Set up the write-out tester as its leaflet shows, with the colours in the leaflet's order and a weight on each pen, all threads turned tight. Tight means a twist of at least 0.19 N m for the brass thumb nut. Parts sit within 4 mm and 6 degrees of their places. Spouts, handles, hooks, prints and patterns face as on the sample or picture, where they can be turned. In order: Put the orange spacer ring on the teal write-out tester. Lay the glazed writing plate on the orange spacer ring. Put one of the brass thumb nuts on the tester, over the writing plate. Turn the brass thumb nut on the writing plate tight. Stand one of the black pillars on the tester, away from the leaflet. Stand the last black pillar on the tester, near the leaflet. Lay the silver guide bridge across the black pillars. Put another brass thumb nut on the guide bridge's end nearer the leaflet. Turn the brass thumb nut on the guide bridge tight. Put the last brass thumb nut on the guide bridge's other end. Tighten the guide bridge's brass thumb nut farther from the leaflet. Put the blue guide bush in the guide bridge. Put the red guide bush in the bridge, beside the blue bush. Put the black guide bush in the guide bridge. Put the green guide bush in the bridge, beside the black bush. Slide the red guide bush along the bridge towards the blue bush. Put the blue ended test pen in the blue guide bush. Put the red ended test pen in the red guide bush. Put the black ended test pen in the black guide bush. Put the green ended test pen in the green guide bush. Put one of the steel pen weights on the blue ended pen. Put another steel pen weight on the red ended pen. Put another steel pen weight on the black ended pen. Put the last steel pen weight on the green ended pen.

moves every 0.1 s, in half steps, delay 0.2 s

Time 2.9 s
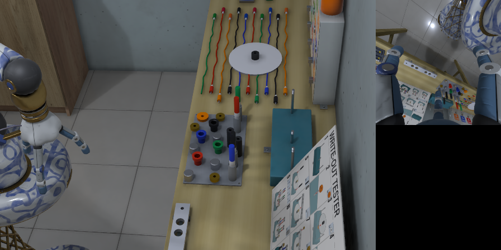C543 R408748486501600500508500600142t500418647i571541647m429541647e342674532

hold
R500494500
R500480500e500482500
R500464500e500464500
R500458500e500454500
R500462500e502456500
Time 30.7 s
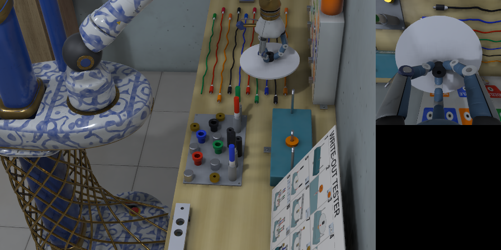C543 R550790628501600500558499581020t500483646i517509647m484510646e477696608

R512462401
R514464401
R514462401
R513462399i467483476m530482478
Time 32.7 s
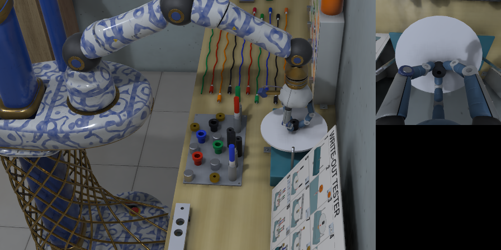C543 R560800561501600500558500581020t500483646i516510647m484510646e485707576

hold
R500498500
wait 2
R498498498i466483475m530481477
R495498497500500502500
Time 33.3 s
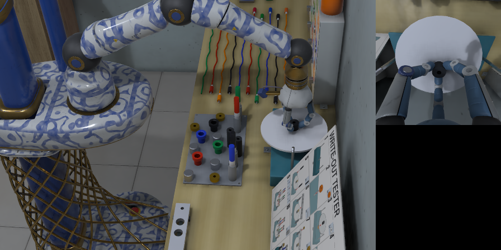C543 R560800561501600500558500581020t500483646i516510647m484510646e485707576

R495500497
R498504498
R500506500
R500506500
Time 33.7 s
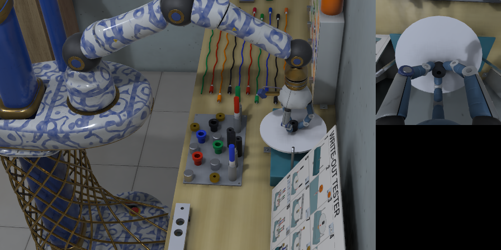C543 R559800561500600500558500581020t500483646i515510646m483509646e485707576

R500506500
R500508500e503504505
R500508500e503504505
Ri468482476m531483477e501500504
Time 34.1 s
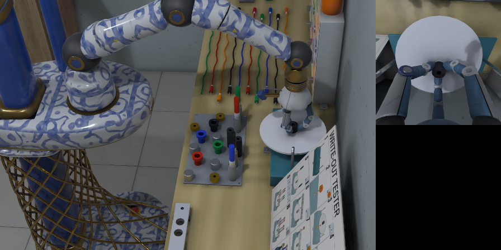C543 R559802561500600500558500581020t500483646i516510646m483509646e486708576

hold
hold
hold
R500508500
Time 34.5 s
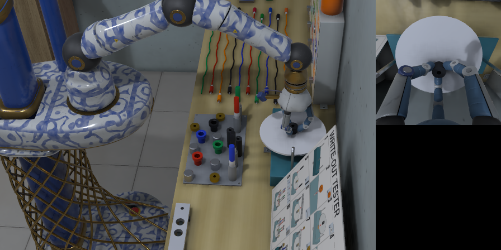C543 R559803561500600500558500581020t500483646i516510646m483509646e486709576

R500518500
R500528500
R500532500
R500528498
R500518500
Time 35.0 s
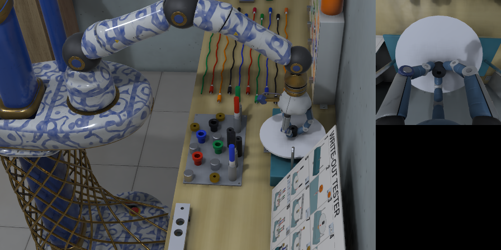C543 R559808561500600500558500581020t500483646i516510646m483509646e487711576

hold
hold
hold
R500500498t500513494i482490490m517491491
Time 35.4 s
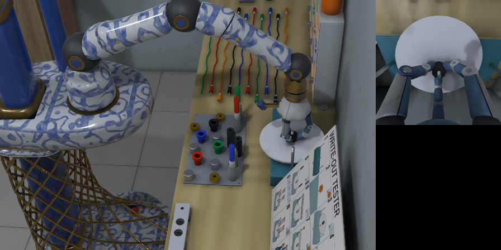C543 R559811561500600500558500581020t500483646i516510646m483509646e488712576

Rt500501500i499500500m501500500
Rt500499500i501500500m499500500
R500500500t500498500i501500500m499500500
Rt500498499i501500499m499500499
Rt500498499i501501499m498501499
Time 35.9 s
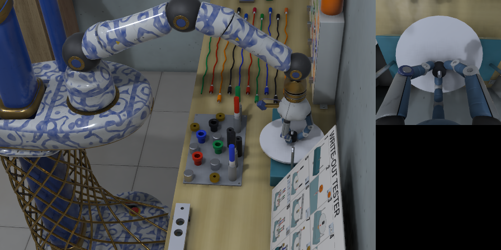C543 R559811561500600500558500581025t500481647i518511647m481511646e488712576

Rt500493500i506503500m494503500
Ri506503500
Ri504502500m497502501
Rt500498500i501500500
hold
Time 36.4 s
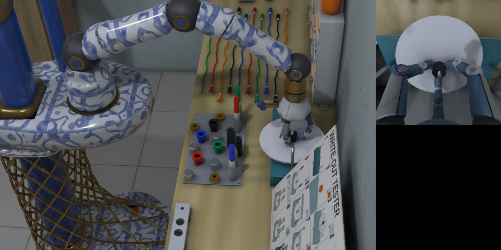C543 R559811561500600500558500581037t500474647i523514647m476513646e488712576

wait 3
R500484500
R500470500t500497500i502501500m498501500
R498460500502498500500
R493456506502496500500
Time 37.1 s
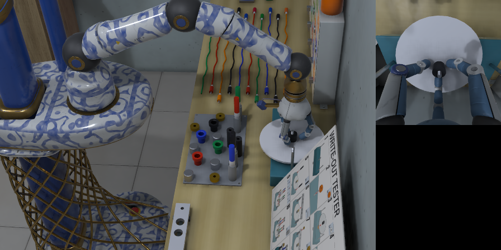C543 R559809561500600500558500581038t500473647i524513647m476514647e487711576

R475454519500490500500i501501500
R456452536500480500500
R439450550500474500500
R428448558500470500500
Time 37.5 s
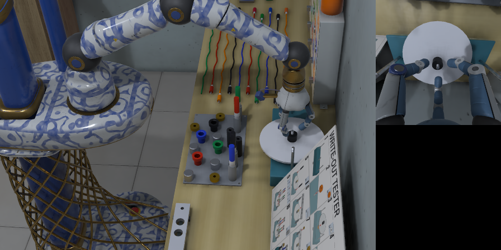C543 R556800564501600500553499585043t500470647i525515647m474515647e482701578

R423450563500468500500
R421452564500468502500
R419456564500468502500
R418460566500468502500
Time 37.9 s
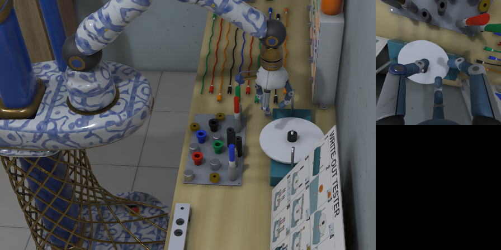C543 R540789576502600500533499594043t500470647i526515647m474515647e468684583

R416474569500468502500
R418496566500470502500
R425530561500470502500
R435558552500468500500
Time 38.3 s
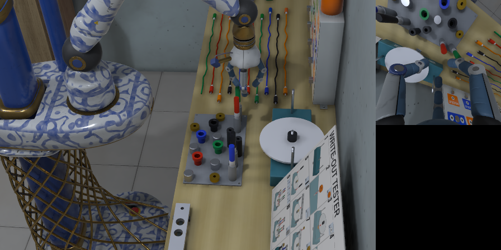C543 R523783590502600500510500599043t500470647i526515647m474515647e453674588

R453582539500468500500
R467596527500470500500
R481600514500472500500
R488592509500474500500
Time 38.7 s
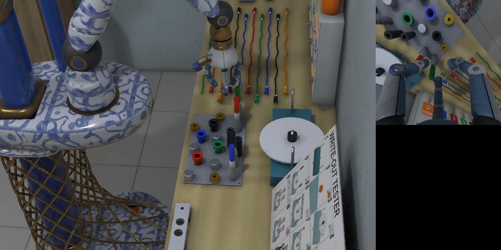C543 R510797600502600500487500599043t500470647i526515647m474515647e456676590

R493576506500478500500
R496560503500484500500
R500540500500492500500
R500524498
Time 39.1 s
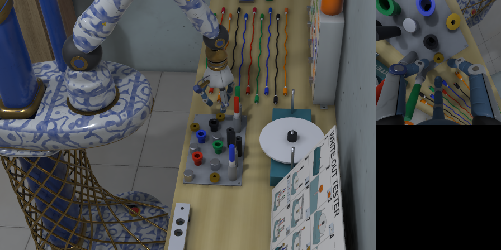C543 R508815602502600500470500595043t500470647i526515647m474515647e468684590

R500512500
R500504500500500498500
hold
hold
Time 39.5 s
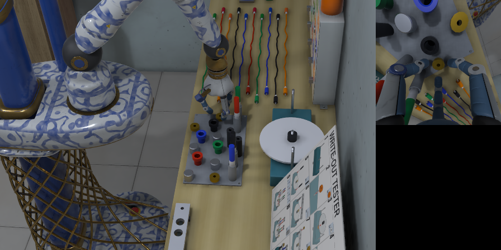C543 R508820602502600500468500595043t500470647i526515647m474515647e470686591

R500500500
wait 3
R500502500
R500506500
R500508498
